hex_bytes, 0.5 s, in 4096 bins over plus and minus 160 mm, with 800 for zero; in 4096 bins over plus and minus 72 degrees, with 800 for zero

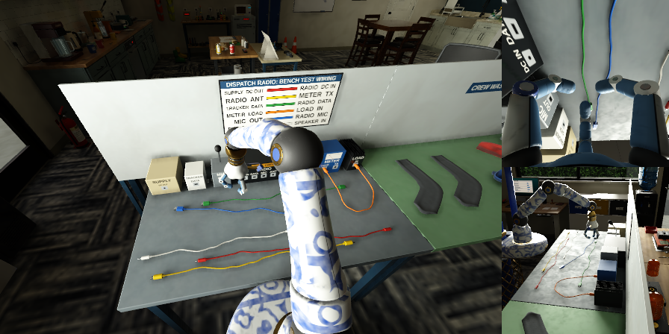R -58 628 568, -3 100 3, -47 1 -88, 34, tips 0 -25 132, 22 12 132, -22 12 133. Base. Head -10 42. Camera 722, 0 67 74, 100 0 0

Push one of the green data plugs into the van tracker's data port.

348AB3A087D882D4ACC32800800800800800800800800800800800800800800
